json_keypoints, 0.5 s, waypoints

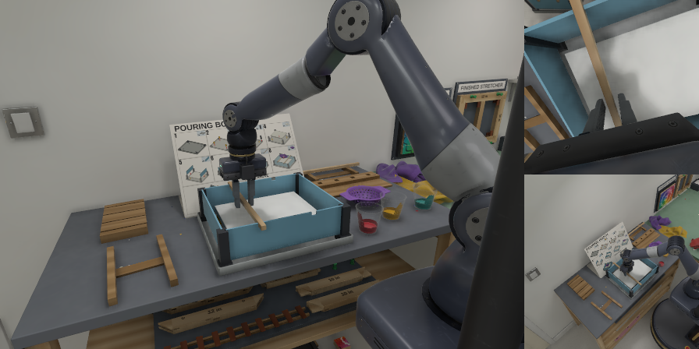R 496 289 99, 0 2 -100, 4 -100 -2, 26. Base. Camera -238 467 443, 90 -28 -34, -31 -95 -4
{"arm": {"points": [495.5, 286.0, 219.1, 495.1, 311.5, 99.6, 496.9, 265.6, 98.6]}, "base": [0.0, 0.0, 0.000]}

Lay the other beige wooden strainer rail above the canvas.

{"arm": {"points": [520.2, 246.7, 259.6, 521.1, 266.7, 139.4, 529.1, 224.5, 140.1]}, "base": [0.0, -0.2, 0.000]}
